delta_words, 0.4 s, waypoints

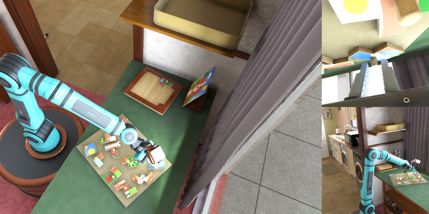R 74 1200 416, 64 64 -42, 55 0 84, 22. Camera 1239, 7 84 53, 100 -8 0

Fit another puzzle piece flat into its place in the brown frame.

R right 1 down 3 near 1 tipaway 0
